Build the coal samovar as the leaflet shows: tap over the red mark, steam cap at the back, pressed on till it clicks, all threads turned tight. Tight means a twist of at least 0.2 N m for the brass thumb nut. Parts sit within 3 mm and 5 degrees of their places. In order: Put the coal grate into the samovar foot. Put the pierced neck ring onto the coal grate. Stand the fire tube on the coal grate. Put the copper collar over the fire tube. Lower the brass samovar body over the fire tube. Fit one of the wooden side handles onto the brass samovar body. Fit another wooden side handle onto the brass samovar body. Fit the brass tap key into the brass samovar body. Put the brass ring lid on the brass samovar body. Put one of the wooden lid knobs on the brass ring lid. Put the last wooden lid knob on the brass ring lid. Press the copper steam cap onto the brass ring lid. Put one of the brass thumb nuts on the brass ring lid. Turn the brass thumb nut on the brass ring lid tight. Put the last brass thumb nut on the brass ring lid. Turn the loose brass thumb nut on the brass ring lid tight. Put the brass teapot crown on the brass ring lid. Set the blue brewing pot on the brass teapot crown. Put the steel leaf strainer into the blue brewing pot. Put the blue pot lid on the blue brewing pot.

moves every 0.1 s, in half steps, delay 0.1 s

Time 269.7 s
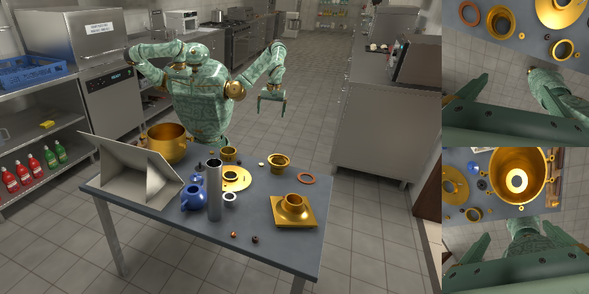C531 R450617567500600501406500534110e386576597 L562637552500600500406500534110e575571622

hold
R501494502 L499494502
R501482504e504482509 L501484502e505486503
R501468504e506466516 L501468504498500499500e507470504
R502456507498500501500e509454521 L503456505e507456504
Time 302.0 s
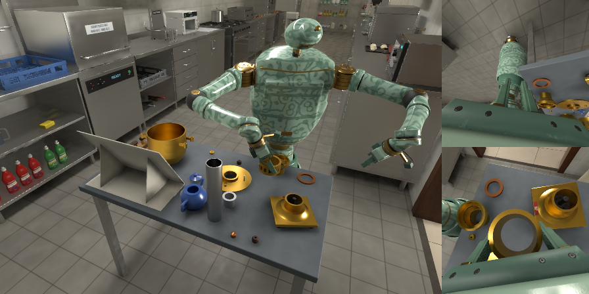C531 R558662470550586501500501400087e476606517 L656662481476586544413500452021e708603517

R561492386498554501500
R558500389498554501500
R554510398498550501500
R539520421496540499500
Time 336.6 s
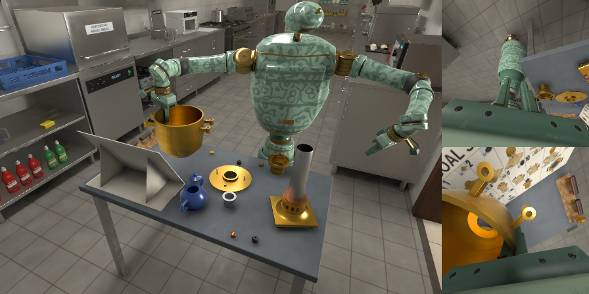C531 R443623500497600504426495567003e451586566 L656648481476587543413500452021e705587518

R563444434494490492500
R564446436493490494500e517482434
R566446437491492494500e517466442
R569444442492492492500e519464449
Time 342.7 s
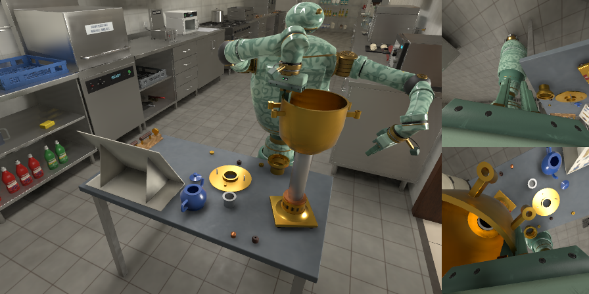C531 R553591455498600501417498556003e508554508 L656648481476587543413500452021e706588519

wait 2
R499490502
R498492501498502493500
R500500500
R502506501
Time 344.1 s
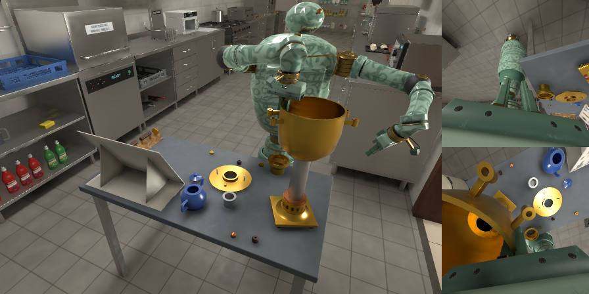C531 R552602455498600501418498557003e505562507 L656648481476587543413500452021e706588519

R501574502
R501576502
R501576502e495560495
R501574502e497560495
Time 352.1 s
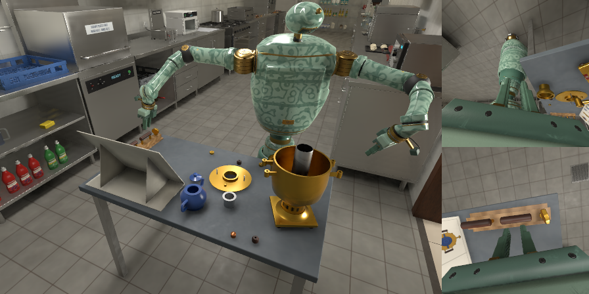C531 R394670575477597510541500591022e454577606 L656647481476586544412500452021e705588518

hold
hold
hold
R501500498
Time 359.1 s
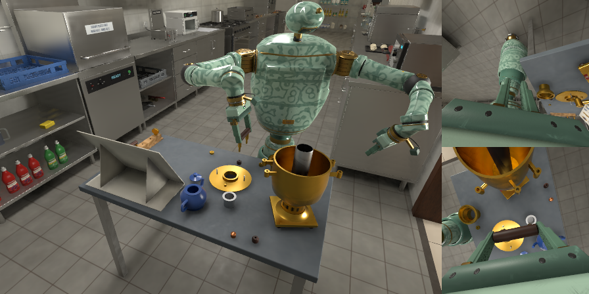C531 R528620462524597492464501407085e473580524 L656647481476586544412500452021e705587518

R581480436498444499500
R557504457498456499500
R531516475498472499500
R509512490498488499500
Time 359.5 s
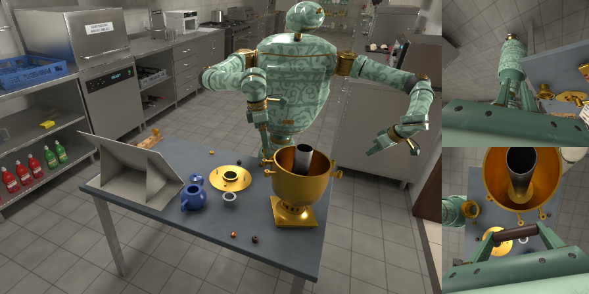C531 R542619452526597501498501400085e490580512 L656648481476586544412500452021e705588518

hold
hold
hold
hold
R499506479
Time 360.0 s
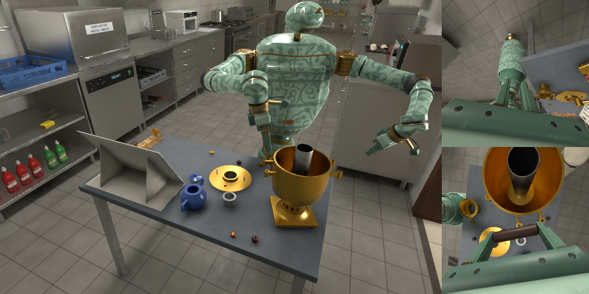C531 R542620452526596500499500400085e490581512 L656647481476586544412500452021e705588518

R499514456
R500518452
R500516461
R498508477
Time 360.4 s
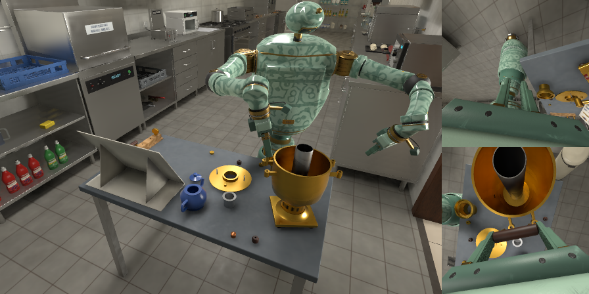C531 R542623443526596501499501400085e498582508 L656648481476586544412500452021e705588518

hold
hold
hold
hold
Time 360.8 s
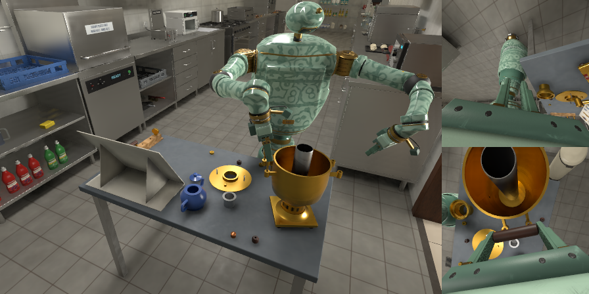C531 R541624441526597500499500400085e499582507 L656647481476586544412500452021e705588518

hold
R502500501
R502508501
R500514500
hold
R499500502
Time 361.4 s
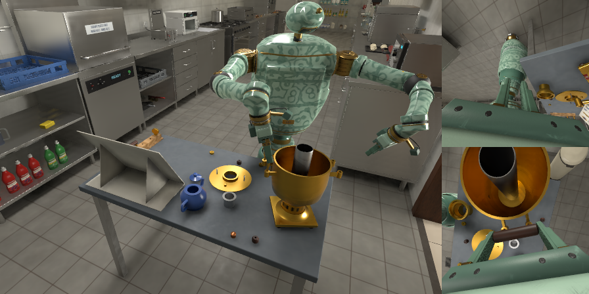C531 R542626441526597500499500400085e500583507 L656647481476586544412500452021e705588518

hold
hold
R499516502
R499532502
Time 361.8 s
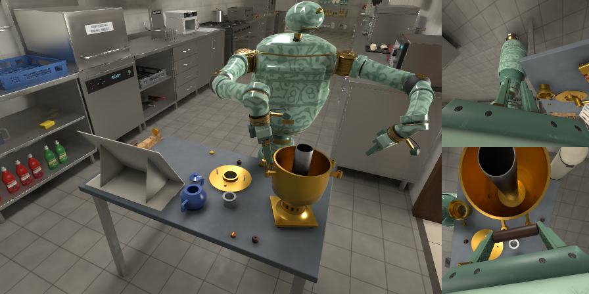C531 R542626441526597500499500400085e499584507 L656647481476586544412500452021e705587518

R499524502
R500506500498502499500
hold
hold
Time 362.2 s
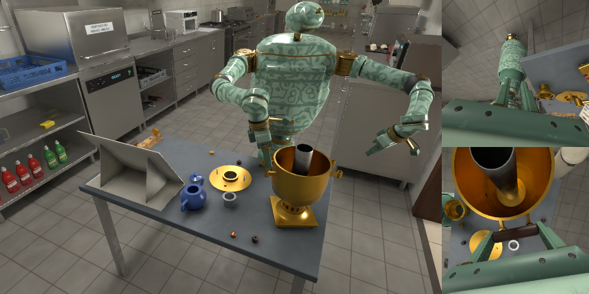C531 R542630441526596500499500400085e499586508 L656647481476586544412500452021e705588518

R499500502500500500511
hold
hold
hold
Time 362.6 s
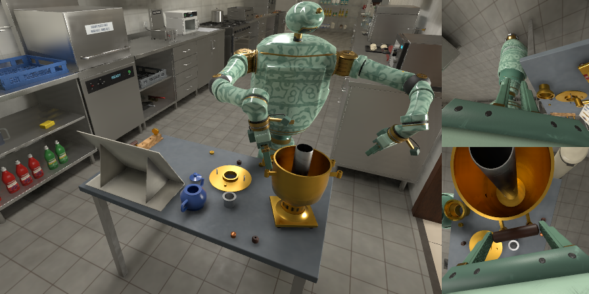C531 R542631441526596499498500400096e499586508 L656647481476586544413500452021e705588518

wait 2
R499472502500500500506
R499446502
R489434510500510500500
R472442520501526498500
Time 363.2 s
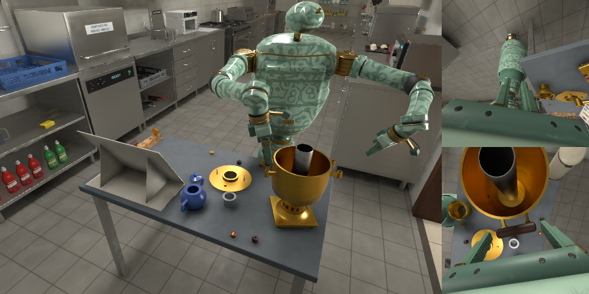C531 R541622442526596499495500400102e497581508 L656648481476586544412500452021e705588518

R438460538501542496500
R413482556499556496500
R398500566499562496500
R393512569499564496500
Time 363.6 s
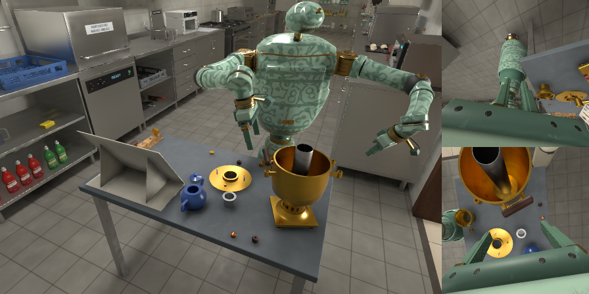C531 R524617452526596487459499409102e476580521 L656647481476586544412500452021e705588518

R393520569499564496500
R393524569499564496500
R393526569499566496500
R393528569497566495500
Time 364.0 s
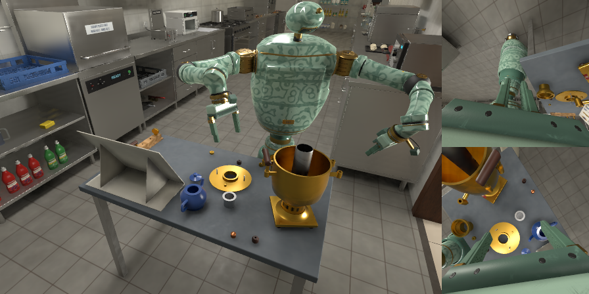C531 R501621466519595474421500439102e459581544 L656647481475586544413500452021e705588518

R393528569497564497500
R393530569497562497500
R393530569496564499500
R393530569496564499500
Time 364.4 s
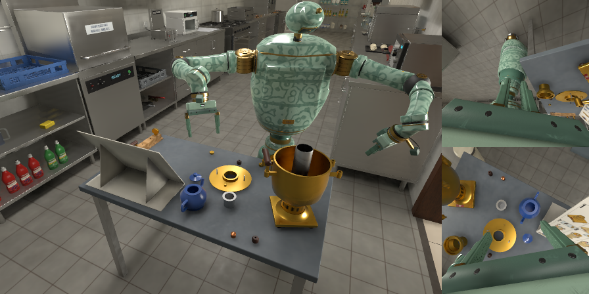C531 R478628481506593465401500483102e451580568 L656647481475586544413500452021e705588518

R393532569496564499500
R393534569498564501500
R393534569497562503500e502486573
R392534571495562503500e507488568
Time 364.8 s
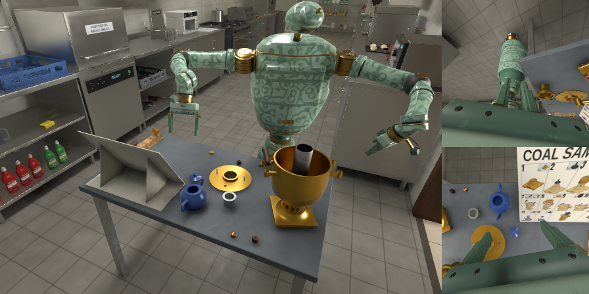C531 R455635495488592463405500530102e450576587 L656647481475586544413500452021e705588518

R394534574495564503500e508490556
R394536574497564503500e508492541
R396538572497564503500
R396540574497564503500
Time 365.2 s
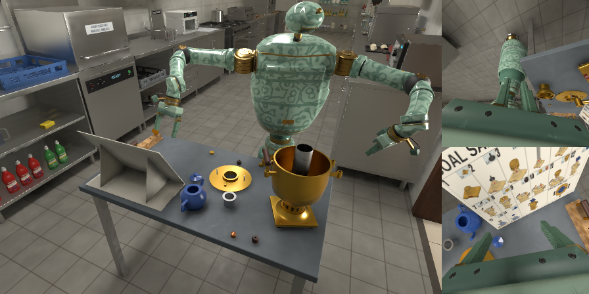C531 R435642509473591469425500566102e451575595 L656647481476586544413500452021e705588518

R396538574497564505500
R397538576498564506500
R400540575498564506500
R400544575499564504500e494516482
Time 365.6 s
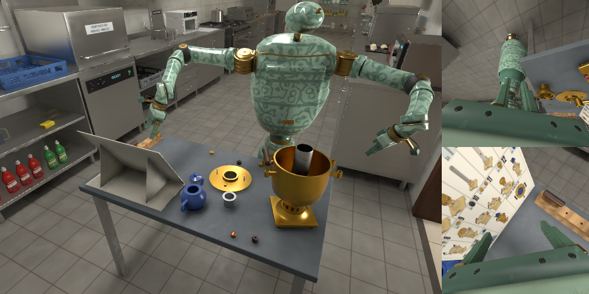C531 R410652527457589486470500596102e452573598 L656647481476586544413500452021e705588518

R402546574501564504500
R405546572500564506500
R409550571502562507500
R419552564501558504500
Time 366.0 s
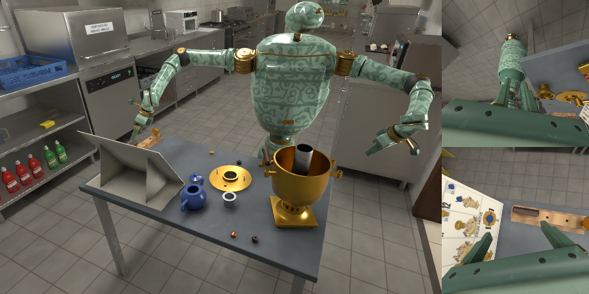C531 R391661541453588506512500599102e451577592 L656647481476586544413500452021e705588518

R440550548501548504500
R461544531501536504500
R482528514501520502500
hold
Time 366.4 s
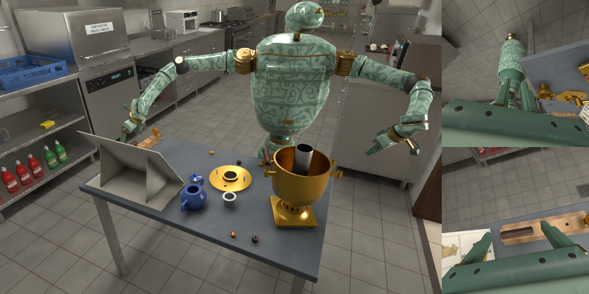C531 R379672550455587522544500590102e450585577 L656647481476586544413500452021e705588518

hold
hold
hold
hold
hold
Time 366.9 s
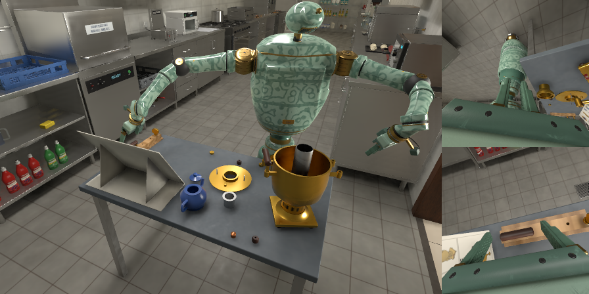C531 R379672550455586522544500590102e450585577 L656647481476586544413500452021e705588518

R502500499
hold
hold
hold
R501514498
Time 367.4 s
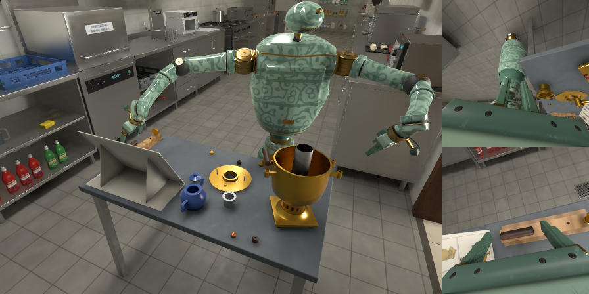C531 R379672550455586522544500590102e450585577 L656647481476586544412500452021e705588518

R500528494
R500538494
R501542498
R502542501
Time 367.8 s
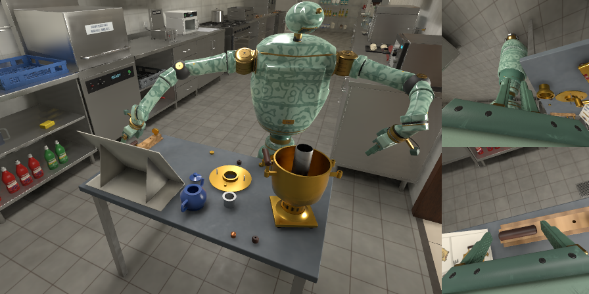C531 R379680549455587523544500590102e451590572 L656647481476586544412500452021e705588518

R502536501
R500520500
R500506500
hold
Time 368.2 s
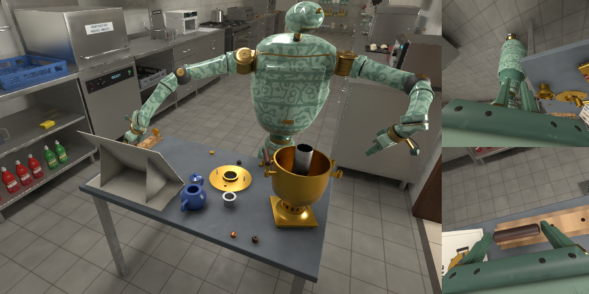C531 R379685549455586523544500590102e452593568 L656647481476586544412500452021e705588518

hold
hold
hold
R499498502
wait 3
R499500502498500499460
R499500502498500499460
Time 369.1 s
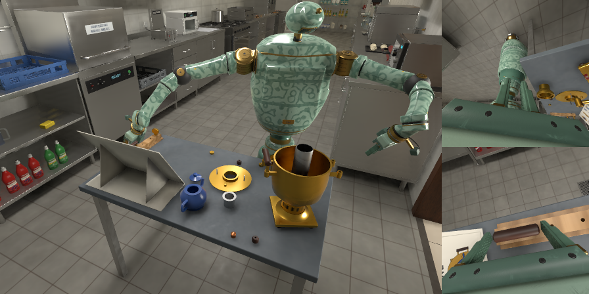C531 R379685549455587522544500590102e452593569 L656647481476586544412500452021e705588518

R499498502500500500460
R500498500500500500490
R500484500500500500490
R502460501500502500490
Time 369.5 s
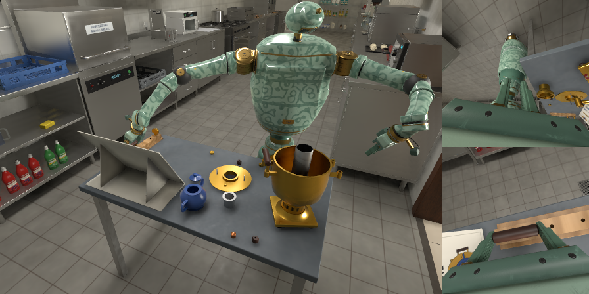C531 R379684549455587522544500590085e452593569 L656647481476586544412500452021e705588518

R511438497500494500500
R526426488500482500500
R550422476500468500500
R574424462500458500500
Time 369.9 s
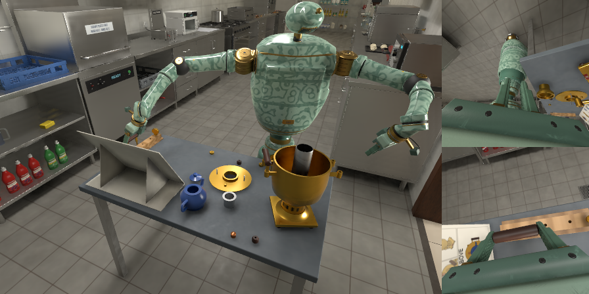C531 R385669546453587516532500595085e450581583 L656647481476586544412500452021e705588518

R591428452500452500500e509464583
R598434449501450498500
R602440448501450498500
R605442447502450499500
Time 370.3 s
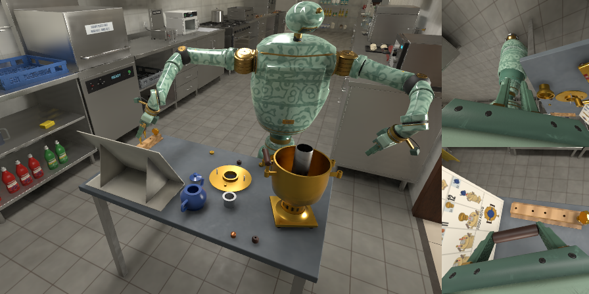C531 R406654536450587498497500600085e452574599 L656647481476586544412500452021e705587518

R607444445502448499500
R609446446500448500500
R609448446500450500500e505498514
R612450444501450498500e501504504
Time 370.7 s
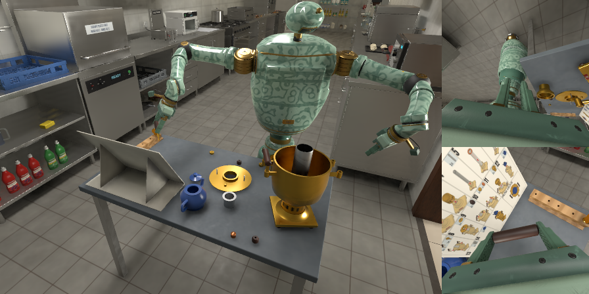C531 R426643526453586482464500593085e454571603 L656647481476586544412500452021e705588518

R612450443501448498500e498504493
R614452445501448498500e495504486
R616452446501450498500e491508471
R618454444501450498500e488510460
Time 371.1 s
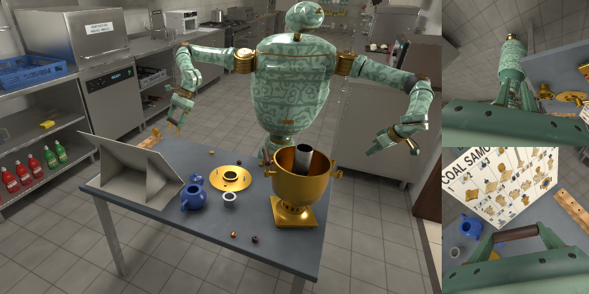C531 R453631513464586465430500571085e453573601 L656647481476586544412500452021e705588518

R618456444501448498500e487512447
R620460445501448498500
R620456445500448500500
R621458447500448500500
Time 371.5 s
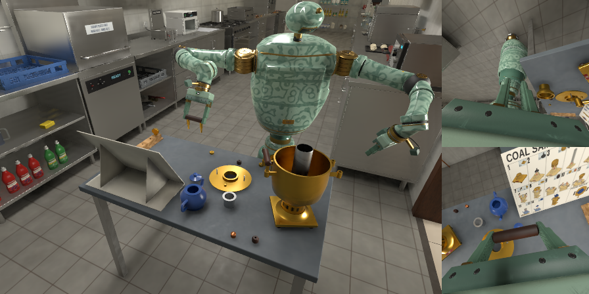C531 R478622501480587454408500540085e450576587 L656647481476586544412500452021e705587518

R621460447501448498500
R621462447501450498500
R621464447501450498500
R621464449498448499500
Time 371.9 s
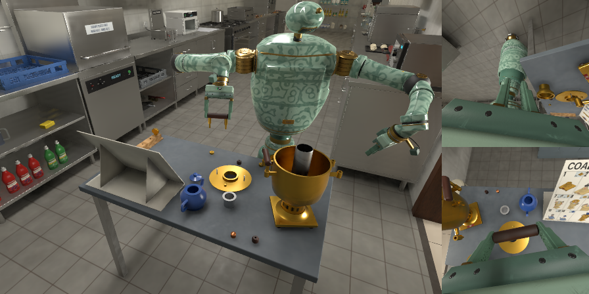C531 R504614490498587451400500503085e451579564 L656647481476586544412500452021e705587518

R620466451498448499500e533498391
R622466451498450499500e543496389
R622468451500450500500e554498390
R622472451501450498500
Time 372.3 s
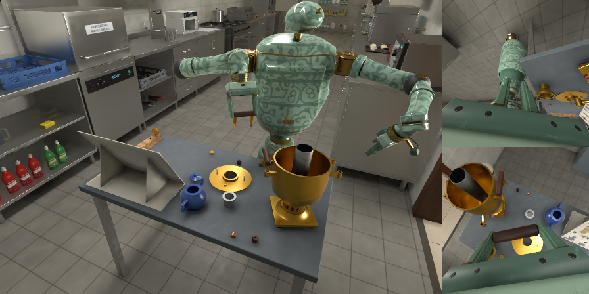C531 R530607479516587453406499466085e461579540 L656647481476586544412500452021e705587518

R620476451499450498500
R622478451499450498500
R622482451498450499500
R622486453498450499500
